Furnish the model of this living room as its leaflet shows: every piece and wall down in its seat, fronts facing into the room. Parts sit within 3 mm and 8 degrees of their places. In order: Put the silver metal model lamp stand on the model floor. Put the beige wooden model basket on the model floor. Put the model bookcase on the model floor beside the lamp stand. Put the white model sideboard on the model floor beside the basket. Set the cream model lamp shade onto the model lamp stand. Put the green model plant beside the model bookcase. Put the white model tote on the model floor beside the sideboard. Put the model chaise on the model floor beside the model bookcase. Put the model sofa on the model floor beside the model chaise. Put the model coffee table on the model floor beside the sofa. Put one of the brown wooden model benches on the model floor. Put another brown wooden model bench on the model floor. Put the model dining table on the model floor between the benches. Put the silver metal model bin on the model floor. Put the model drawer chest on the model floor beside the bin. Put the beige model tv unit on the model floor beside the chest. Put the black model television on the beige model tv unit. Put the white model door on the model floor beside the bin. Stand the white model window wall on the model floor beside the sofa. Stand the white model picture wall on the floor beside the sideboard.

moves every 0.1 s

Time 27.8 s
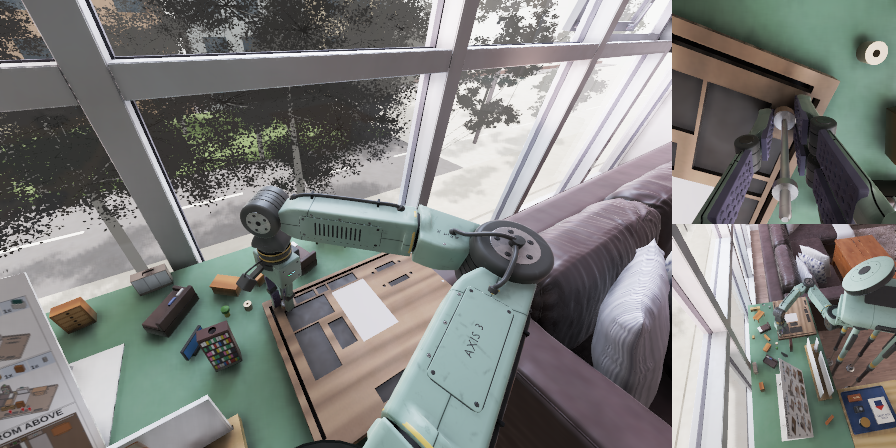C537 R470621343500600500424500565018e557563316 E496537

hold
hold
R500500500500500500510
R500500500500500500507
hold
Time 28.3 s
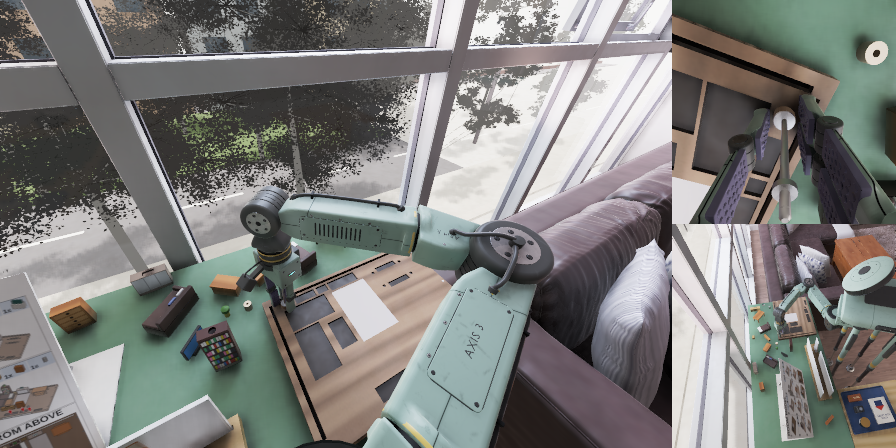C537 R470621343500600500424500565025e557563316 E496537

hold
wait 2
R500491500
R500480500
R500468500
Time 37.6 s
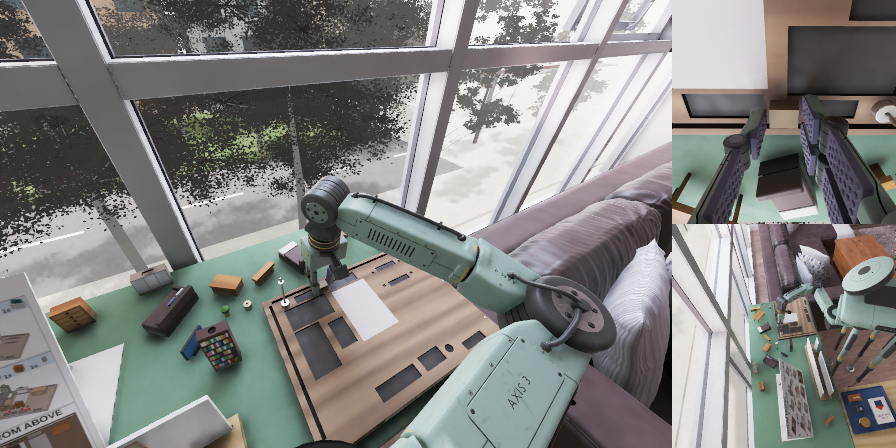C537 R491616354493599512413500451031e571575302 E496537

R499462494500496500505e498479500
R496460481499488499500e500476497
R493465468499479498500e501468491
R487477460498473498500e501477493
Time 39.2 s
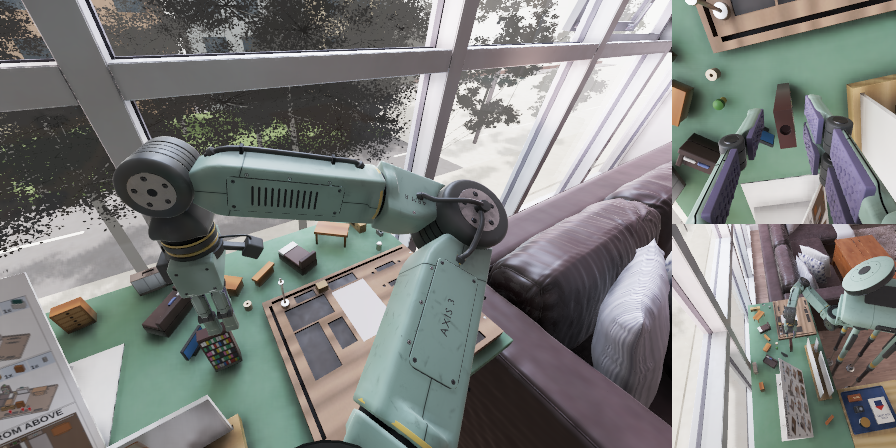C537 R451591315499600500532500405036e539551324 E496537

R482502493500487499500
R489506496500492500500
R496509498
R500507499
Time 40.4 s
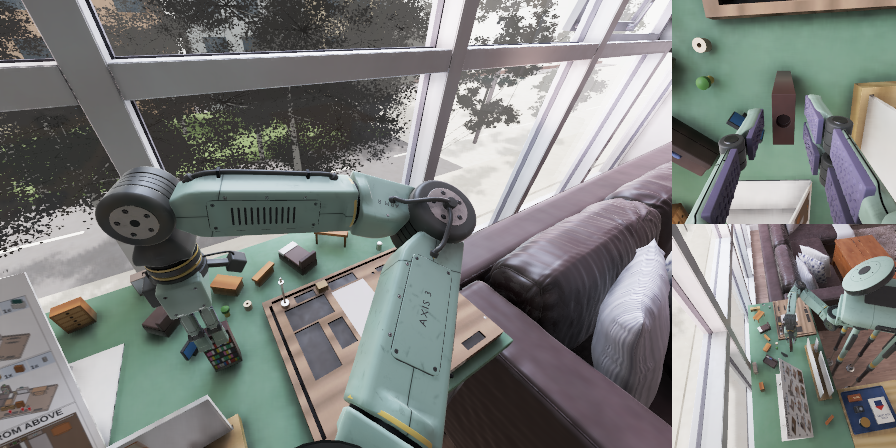C537 R446600313500600500544500410036e534554328 E496537

R500514500
R500510500
R500507500
R500504500
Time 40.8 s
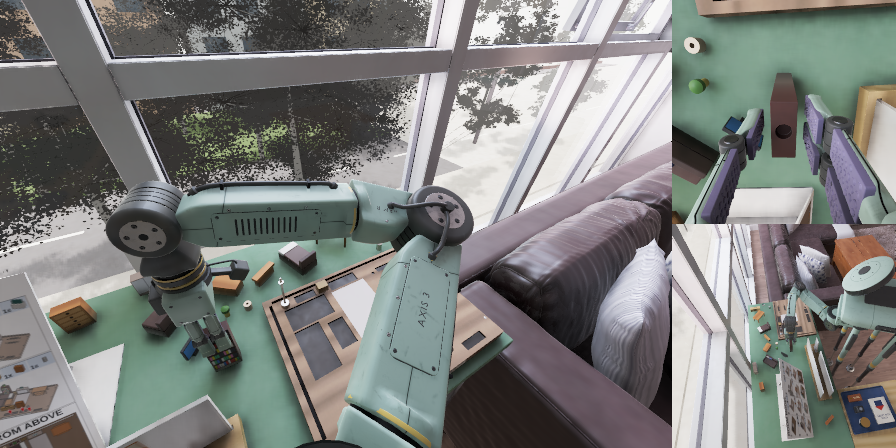C537 R446603313500600500544500410036e534557329 E496537

hold
hold
R500500500500500500464
hold
hold
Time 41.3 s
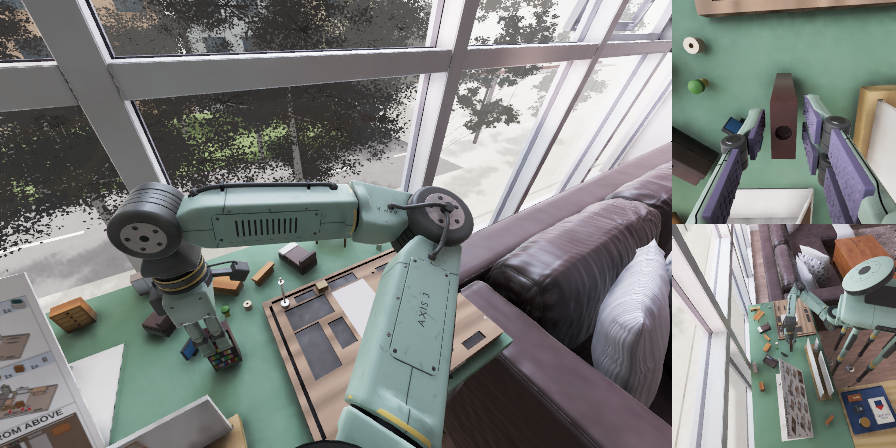C537 R446604313500600500544500410031e534557329 E496537

hold
hold
hold
hold
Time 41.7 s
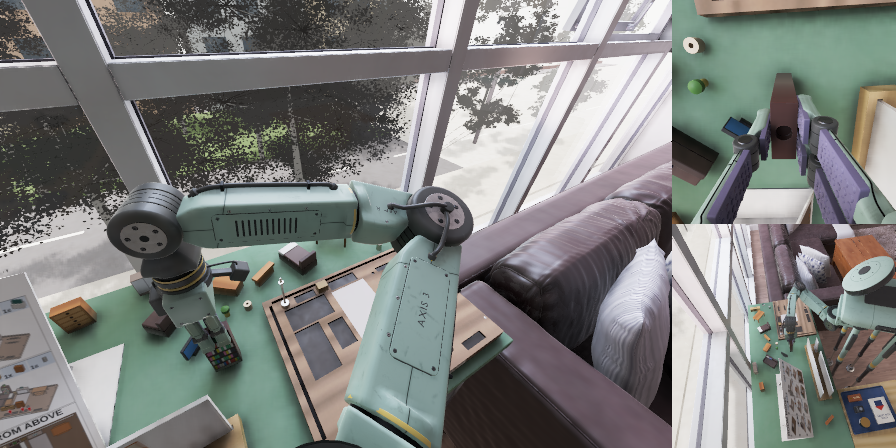C537 R446604313500600500544500410019e534557329 E496537

hold
hold
hold
R500491500
R502482501
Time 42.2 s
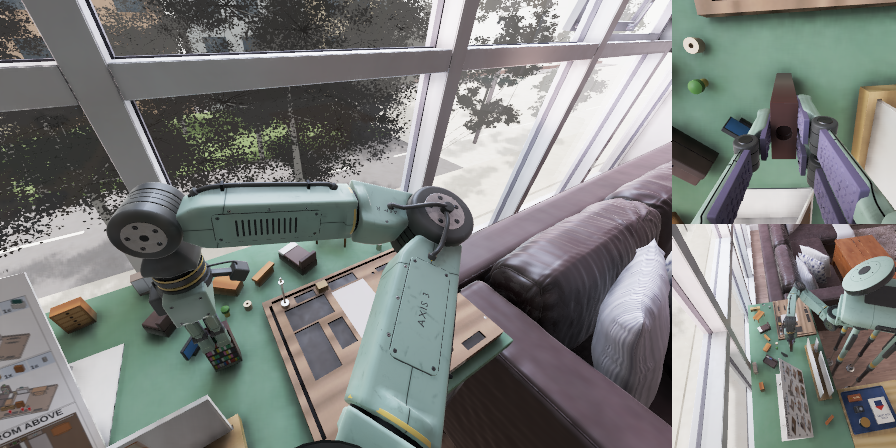C537 R446603313500600500544500410019e534556329 E496537

R510474505
R521473510e520488486
R537481519500499500500e539487474
R550491527500498499500e549494467
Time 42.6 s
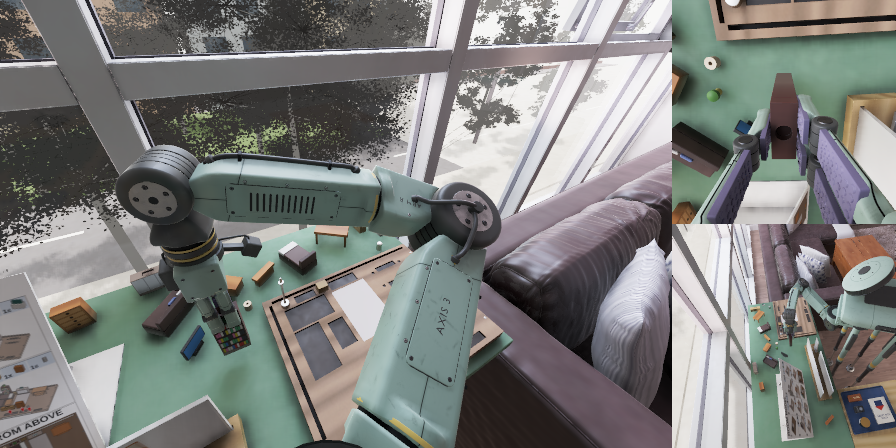C537 R454593317499600500544500410019e543552323 E496537

R556496533500498499500e551498462
R555496536500498499500e543502465
R550497538500498500500e534497466
R544499540500498500500e524498474
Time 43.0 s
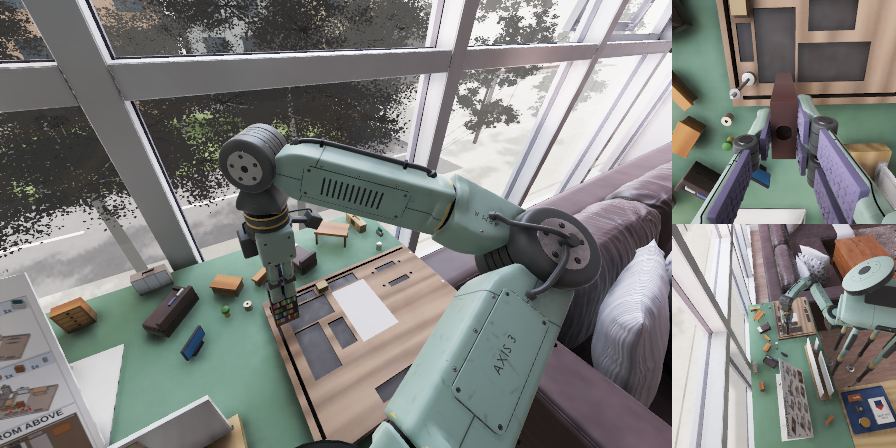C537 R476591331499600499547500412019e561553308 E496537

R529500541501498499500e509500490
R511500538501498499500e496503506
R497504530e489502513
R489509520
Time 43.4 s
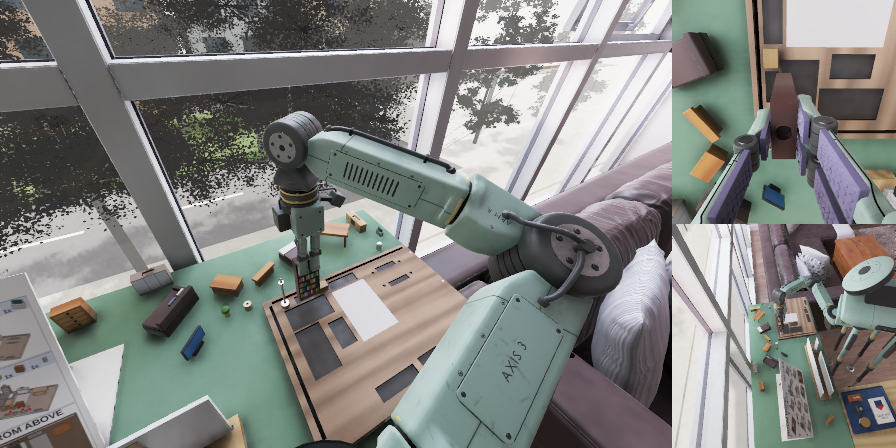C537 R484592346500600499549499413019e562553308 E496537

R490512510
R495512503
R499509500
R500505499
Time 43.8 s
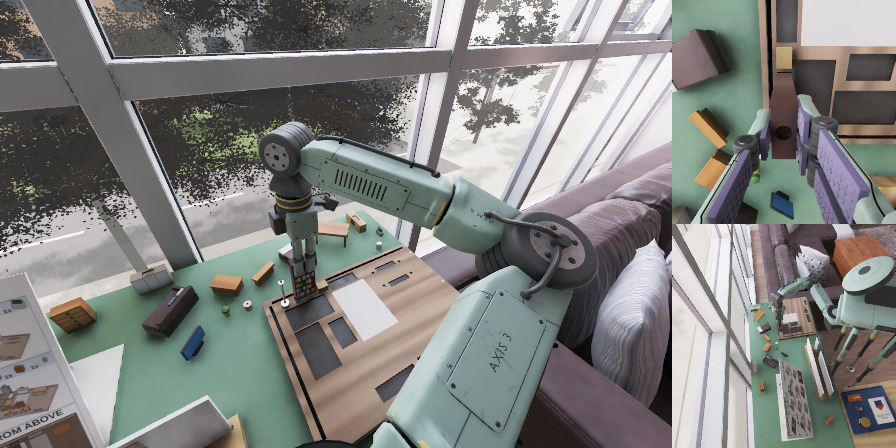C537 R481597349500600500549500413019e560555310 E496537

hold
R500500500
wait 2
R500501500
R500503500
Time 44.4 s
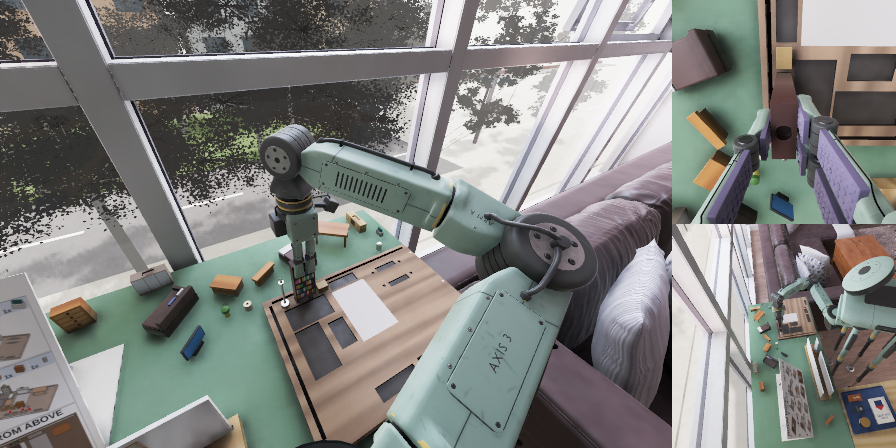C537 R481597349500600500549500413019e560556310 E496537

R500504500
R500505500
R500504500
R500503499
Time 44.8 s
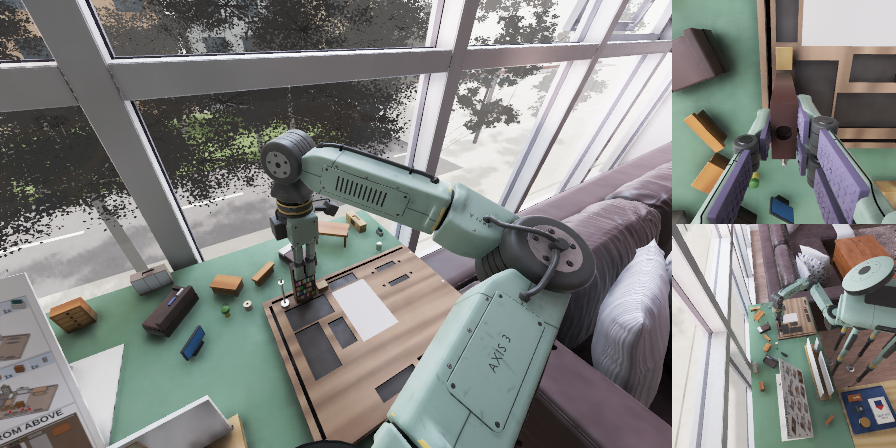C537 R481599349500600500549500413019e561557310 E496537

R500502499
R500501500
hold
hold
R500500500500499500510
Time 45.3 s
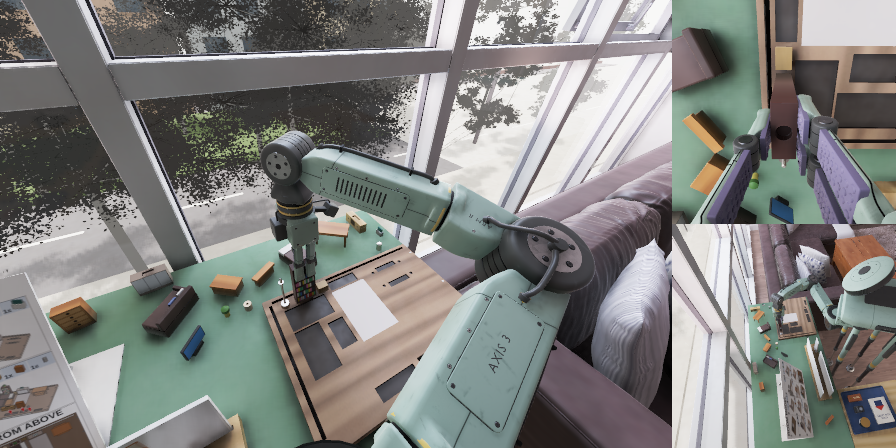C537 R481600349500600499549500413019e561557310 E496537

R500500500500499500506
hold
hold
hold
hold
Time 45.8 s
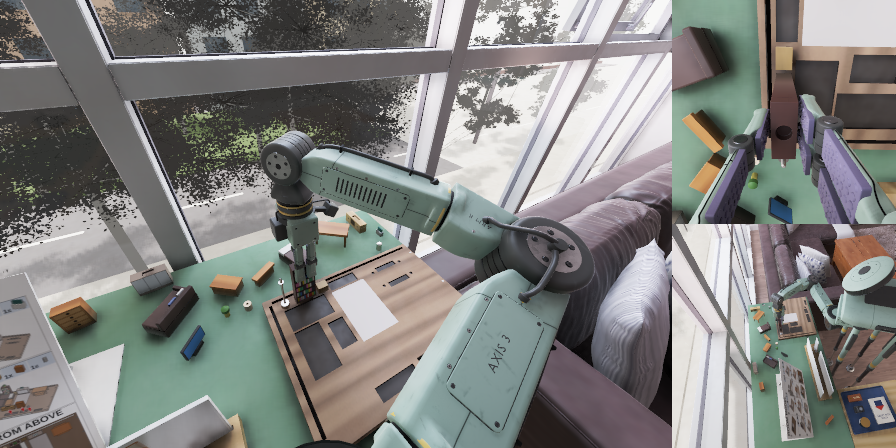C537 R481600349500600500550500413025e561557311 E496537

R500491500
R499482500e497489499
R491474501e490482503
R480473502500500500517
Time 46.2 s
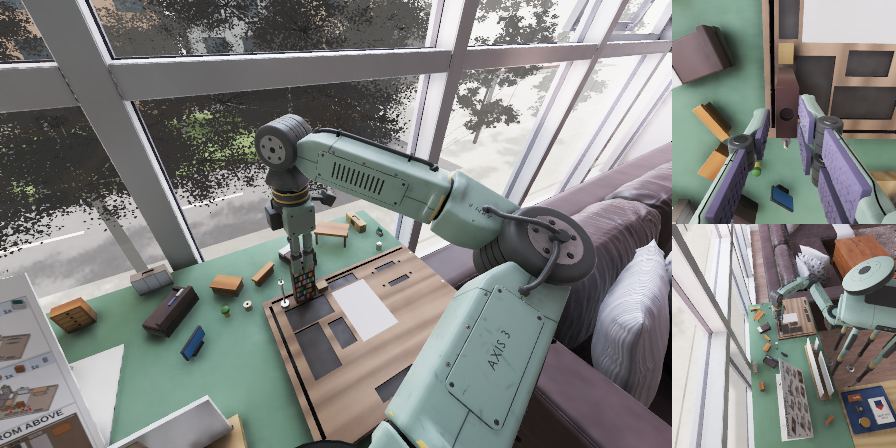C537 R479592349500600500550500413025e559554311 E496537

R461480505
R445491506500499500500e456486528
R434501507e447488531
R434507508501499500500e446492528
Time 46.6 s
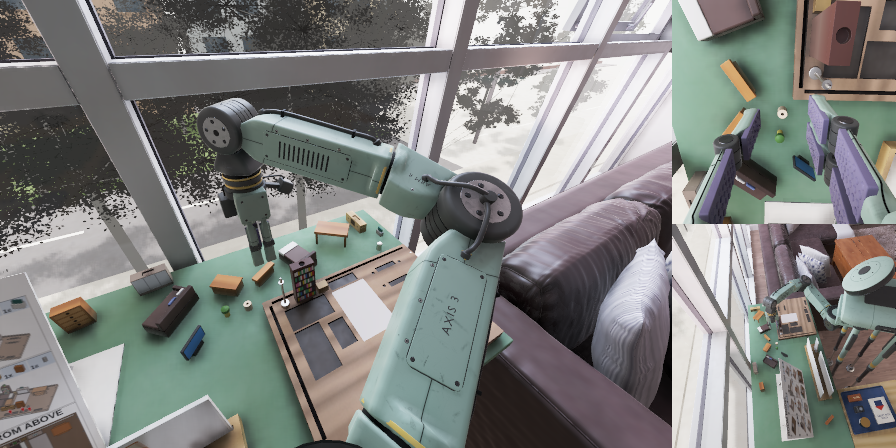C537 R456588351500600499551499414042e542547321 E496537

R433512508501499500500e444499527
R434515508501498500500e443503524
R435517507e443506520
R435517508501499501500e442507516
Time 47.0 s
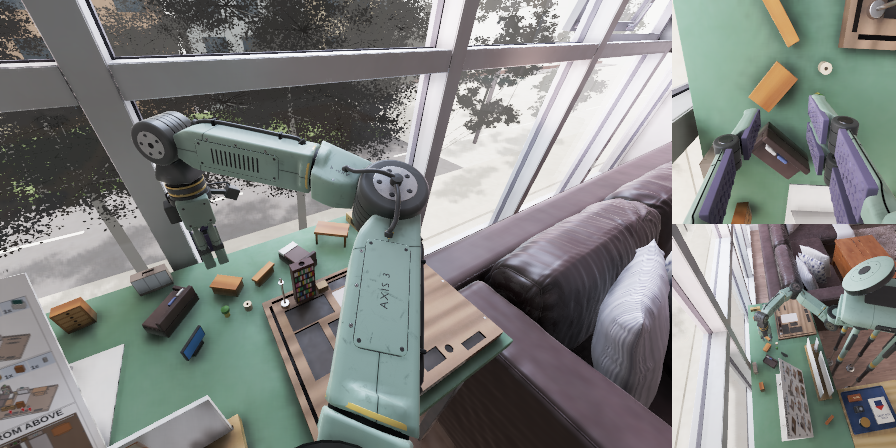C537 R429595354501600499552499415042e518548331 E496537

R434516508e439508512
R435515508501499501500e439509507
R438514507e440509502
R441513507501499501500e442510498
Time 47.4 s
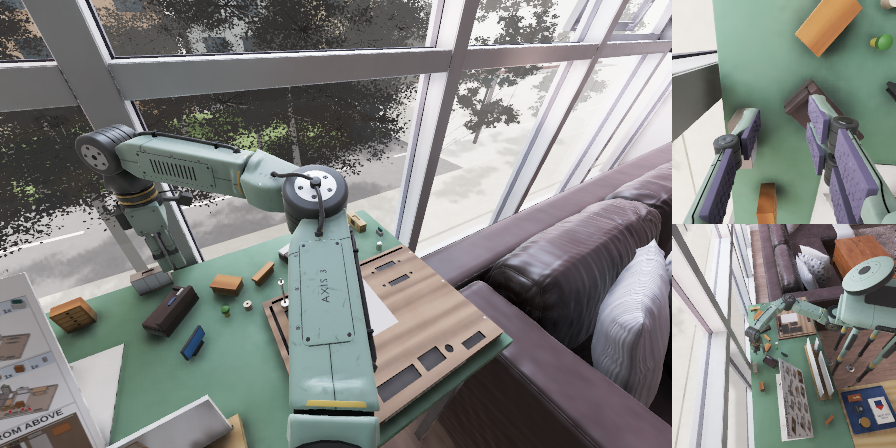C537 R403600357501600499553499415042e492551334 E496537

R448512506501499501500e448509495
R456512506501499501500
R466512505501499501500
R474513504
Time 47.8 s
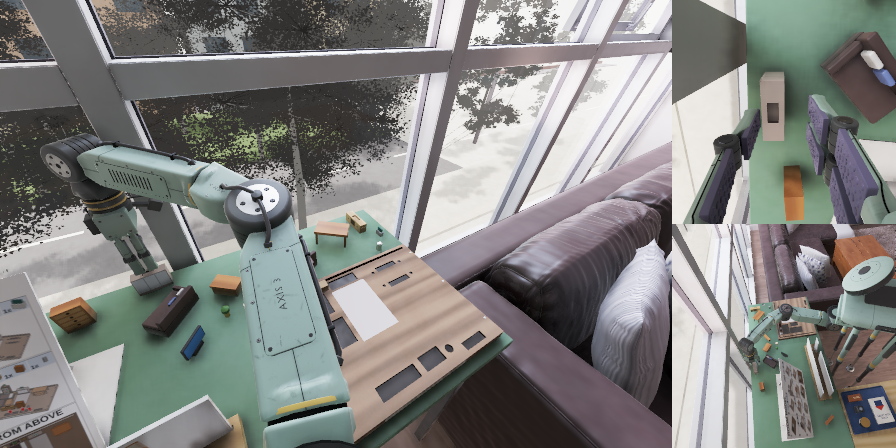C537 R386605359501600499555499416042e472555332 E496537

R485513503
R494512502
R500508501
hold
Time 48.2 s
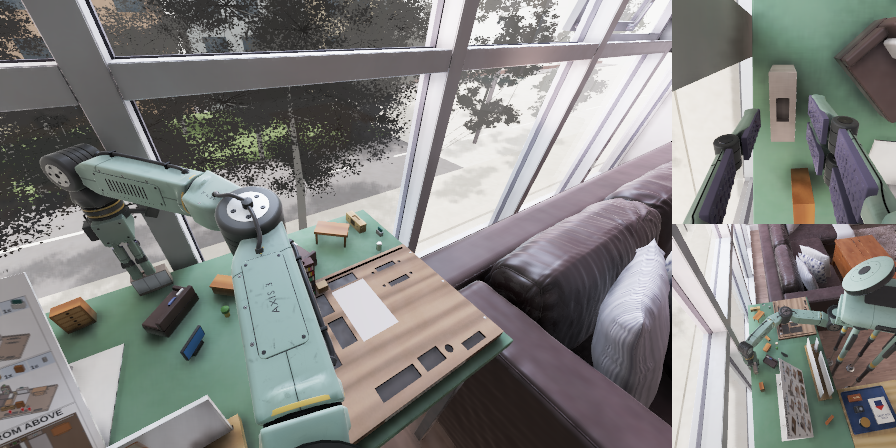C537 R383609360500600500555500416042e468558331 E496537

R500500500
hold
R500501500
R500506501
R500512501
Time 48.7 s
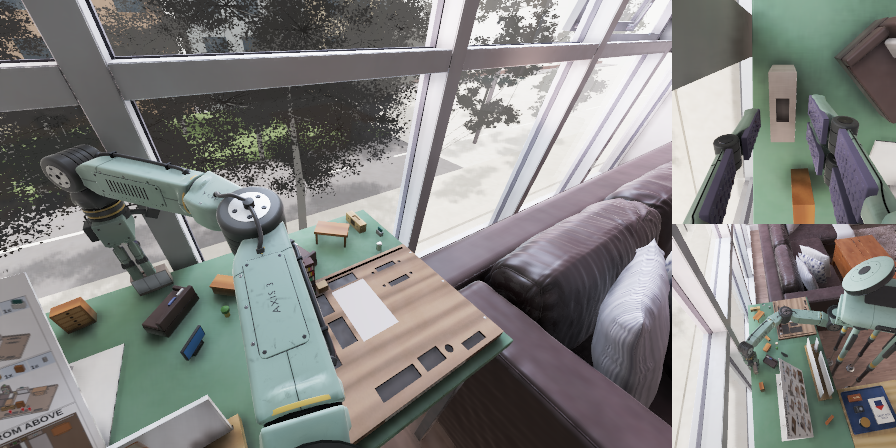C537 R383610360500600500555500416042e468559331 E496537

R500517501
R501519501e503505502
R501516500
R500511500
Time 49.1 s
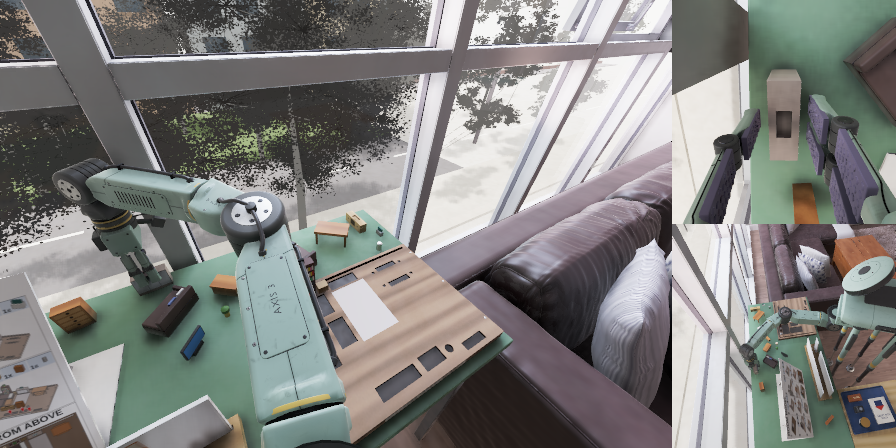C537 R383617360500600500555500416042e469561332 E496537

hold
hold
hold
R500500500500499500473
hold
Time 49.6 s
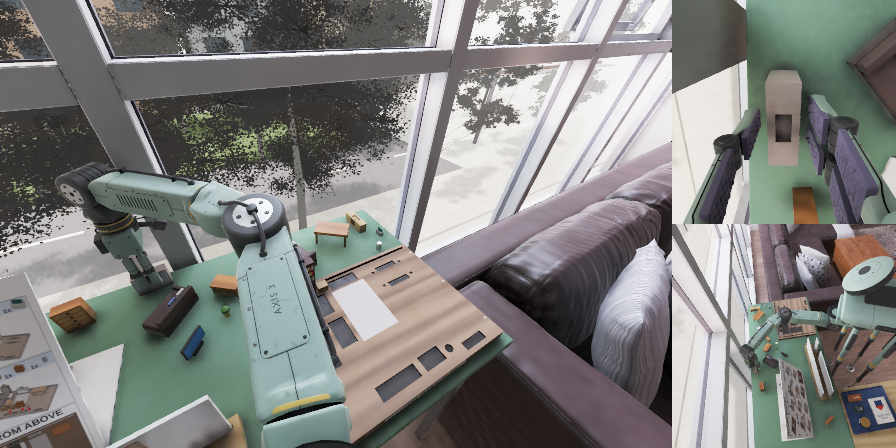C537 R383618360500600500555500417042e469562332 E496537

R500500500500500500500
hold
hold
hold
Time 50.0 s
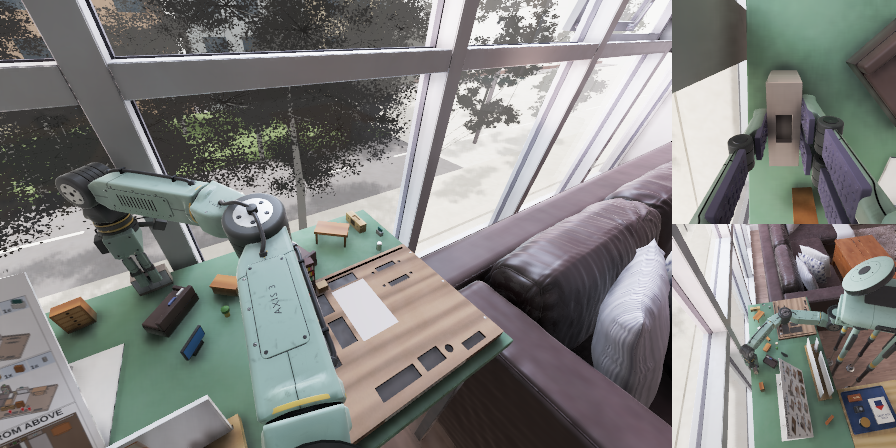C537 R383618360500600500555500417026e469562332 E496537

hold
hold
hold
hold
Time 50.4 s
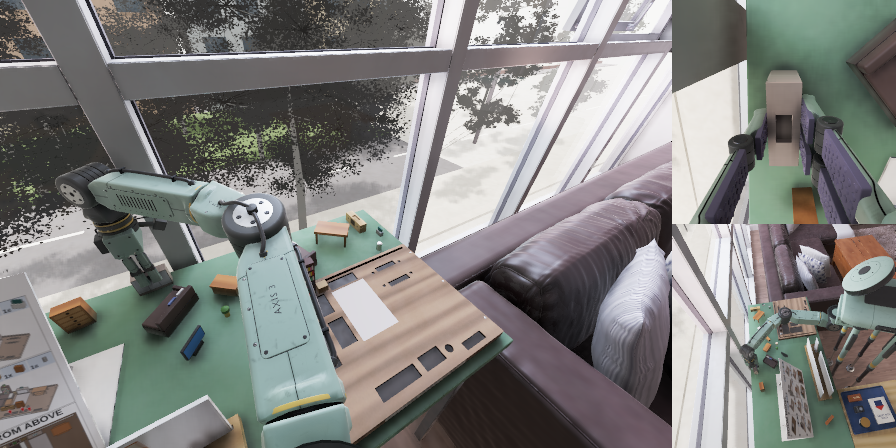C537 R383618360500600500555500417025e469562332 E496537

R500490500
R501480500
R507467498
R515460495e514478499
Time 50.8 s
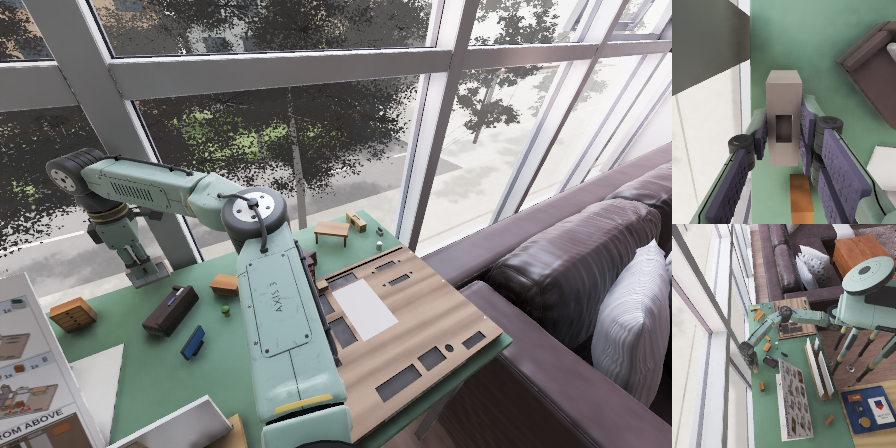C537 R385609360500600500555500417025e470559332 E496537

R533460490e535475503
R550467486500501500500e553478506
R563481485e566485506
R567490486499501499500e568490502
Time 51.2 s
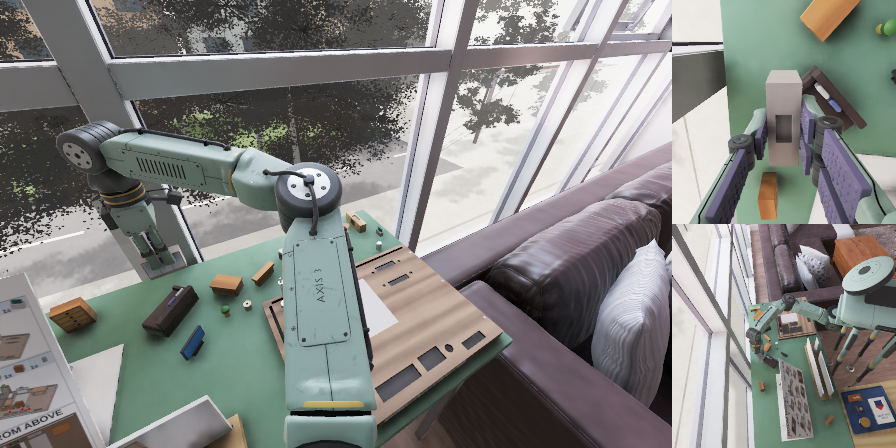C537 R406597354499600502554502416025e490550334 E496537

R570493490e569493498
R569492495498501499500e564495493
R569488503e561496489
R567483510498501499500e555497485
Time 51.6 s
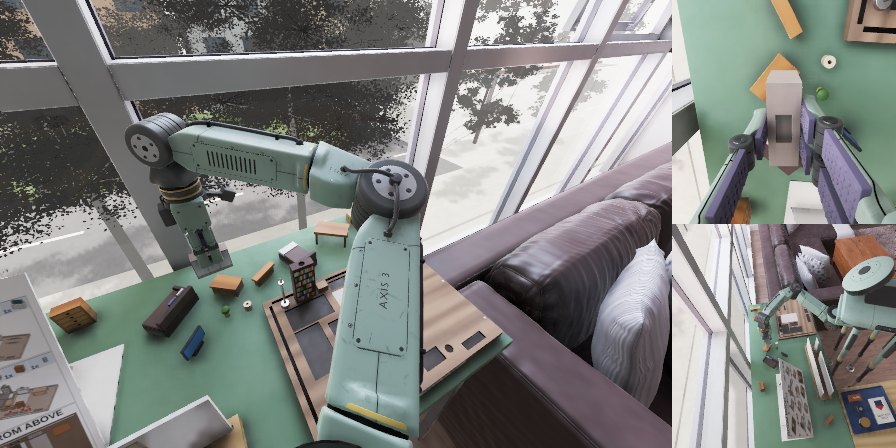C537 R434593353499600501553501415025e518548331 E496537

R564478516499501499500e548496483
R564477518499501499500e544496481
R565476518500501499500e542496479
R566478516500502499500e541499478
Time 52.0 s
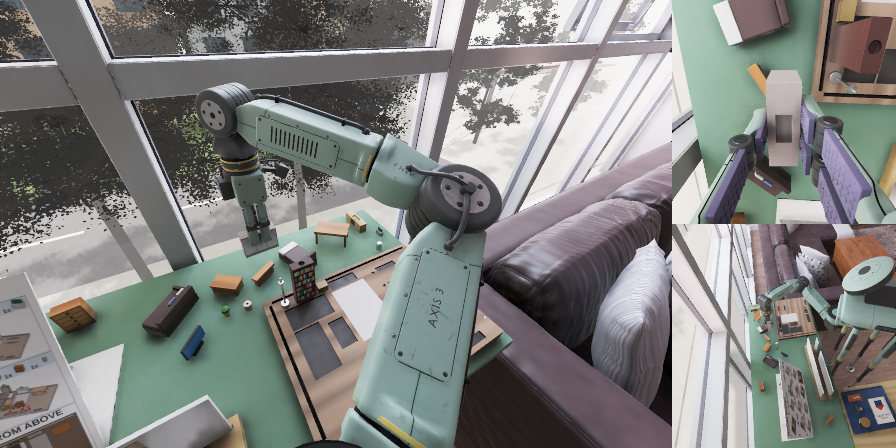C537 R460583360500600501552501415025e537546323 E496537

R567482512e540500476
R568487509e540503474
R569498504500501500500e541508472
R565510500500502500500e540510469
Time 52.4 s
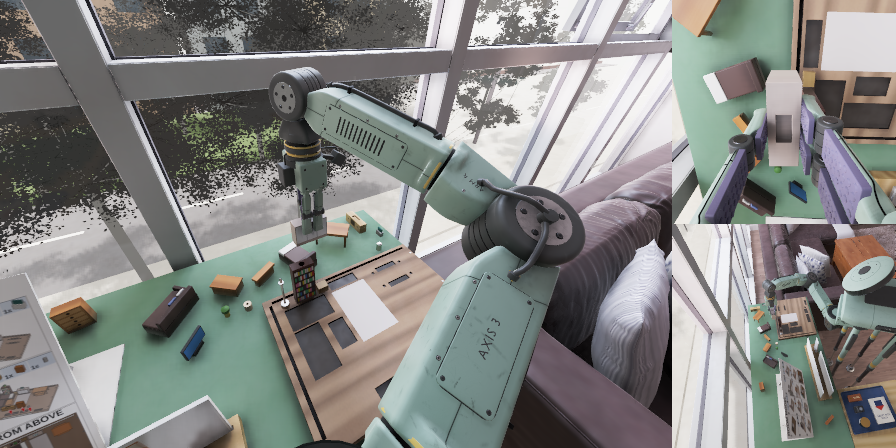C537 R488580363500600501550501414025e554548313 E496537

R554529496e537507466
R540543493499501499500e530512472
R523550494e522519483
R511546497e515522492
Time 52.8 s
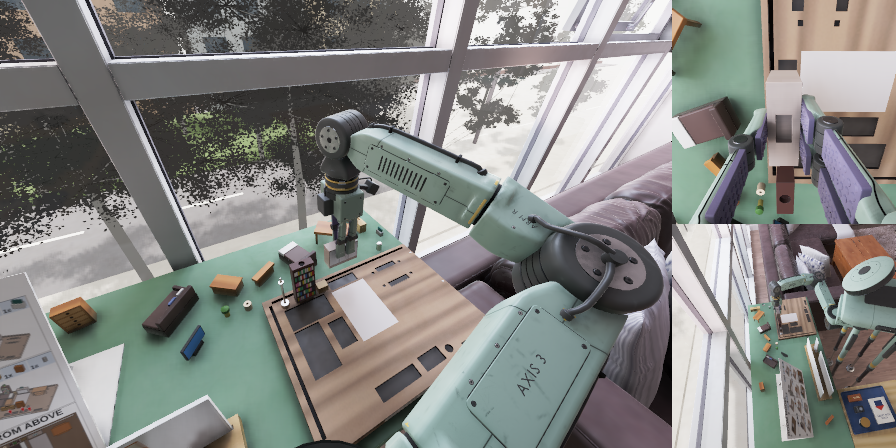C537 R503597361500600500549500413025e567553301 E496537

R505541498e509519497
R502532499
R500524499
R500516500
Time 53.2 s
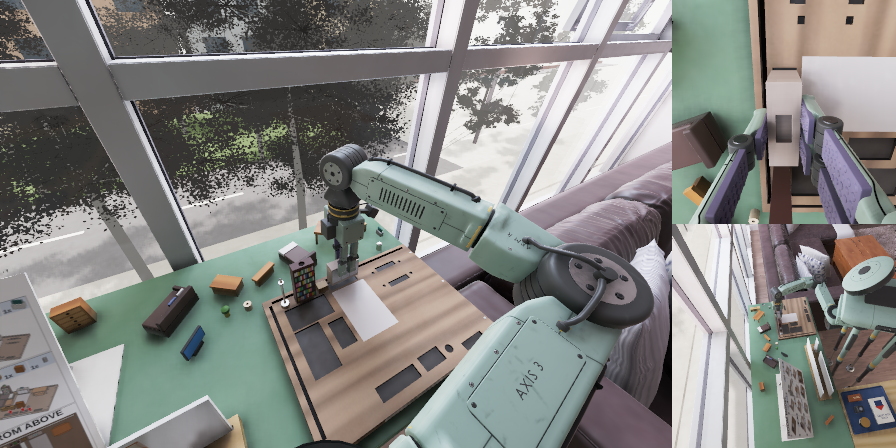C537 R504610361500600500549500413025e570560301 E496537

R500509500
R500504500
hold
hold
hold
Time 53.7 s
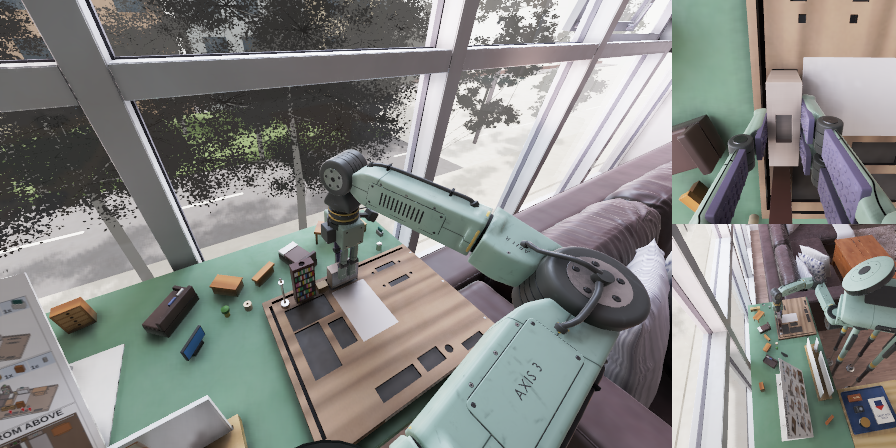C537 R504611361500600500549500413025e570562301 E496537

R500502500
R500503499
R500504499
R500504499
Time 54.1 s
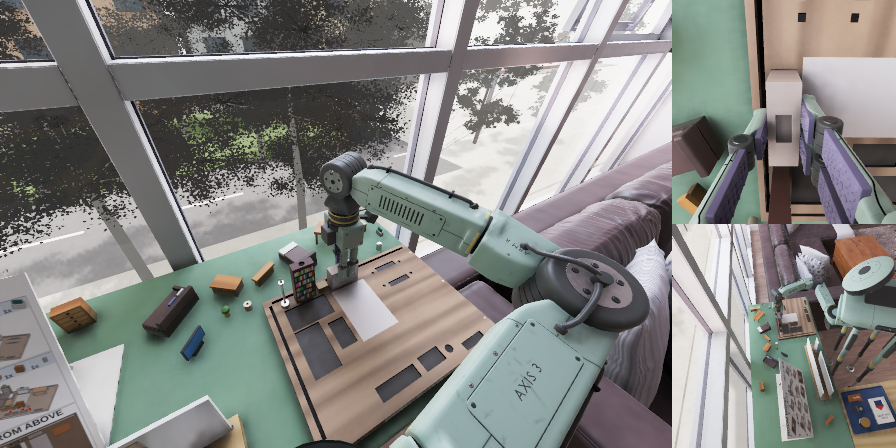C537 R504613360500600500549500413025e570562301 E496537

R500505500
R500504500
R500502500
hold
hold
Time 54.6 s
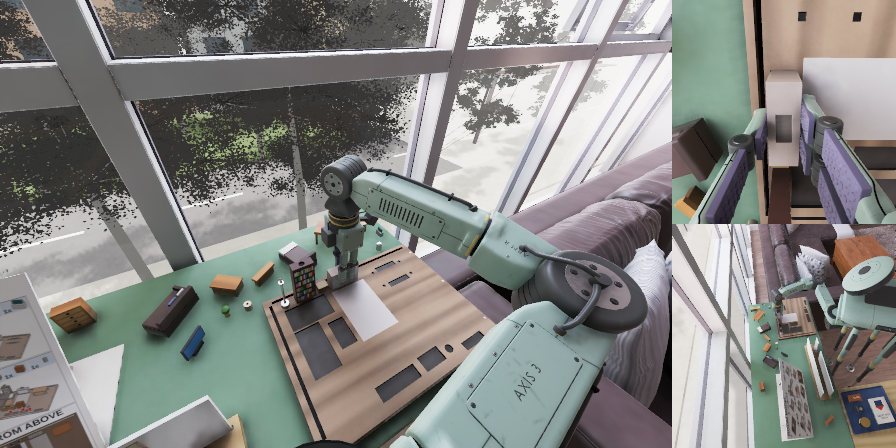C537 R504614360500600500549500413025e571563301 E496537

R500501500500500500510
R500501500500500500506
hold
hold
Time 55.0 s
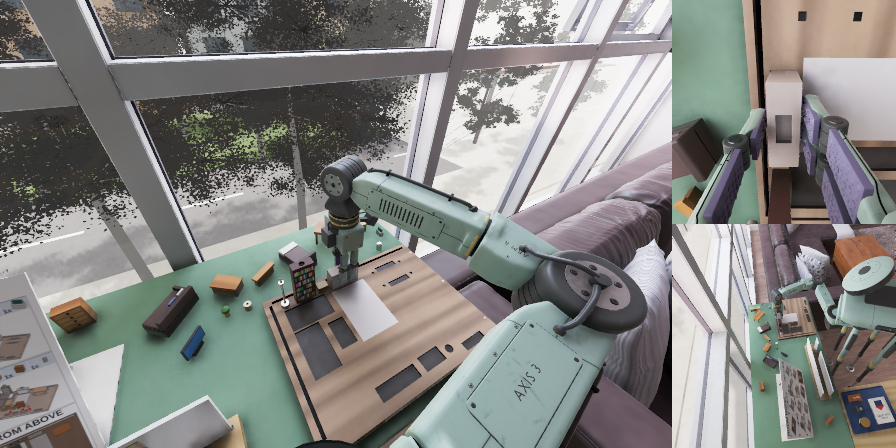C537 R504614360500600500549500413031e571563301 E496537

hold
hold
R500492500
R499482500e498488499
R497471502500501500500e495483501
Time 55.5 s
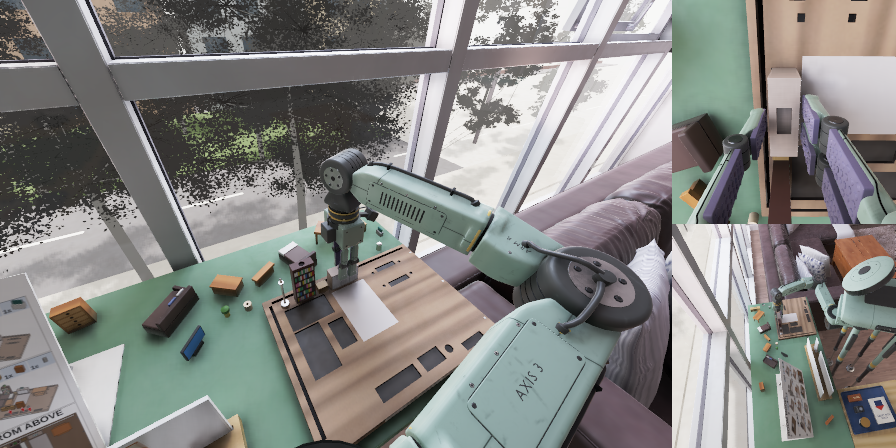C537 R503609360500600500549500413031e570562301 E496537

R492465506500501500503e490480506
R477469516500502500500e478482520
R460479523500504500500e466484532
R446489518500506500500e461488535
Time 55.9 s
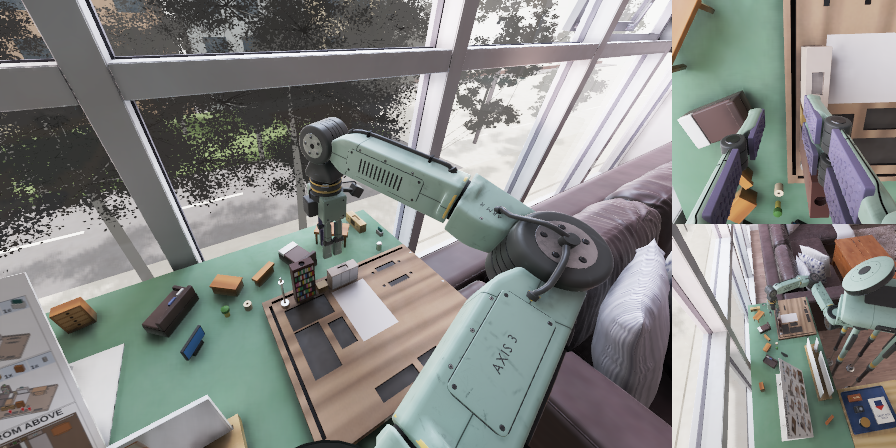C537 R492598367500600500545500411034e562554308 E496537

R439495505500507500500e462489531
R439499489501508500500e467490524
R443502477501509500500e472490517
R446504468501509501500e475491513
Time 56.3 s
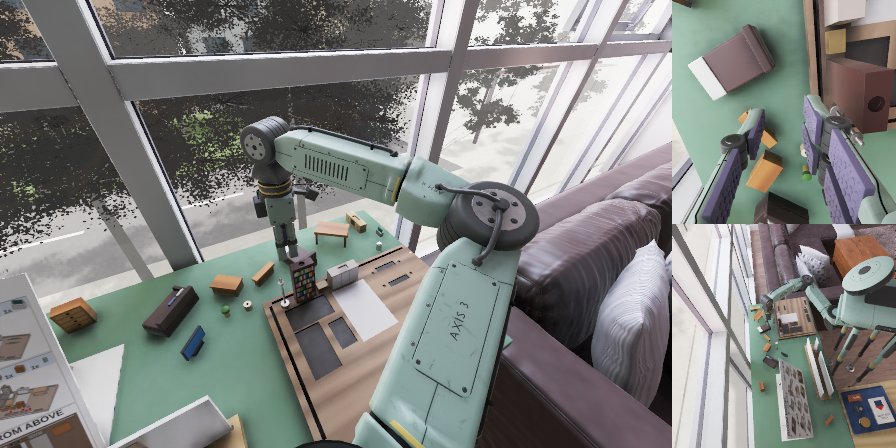C537 R467598362501600500534500406034e547549319 E496537

R448505463500508501500e475492512
R456510463500507501500e478494510
R464516465500506501500e481498510
R476526475e488505509
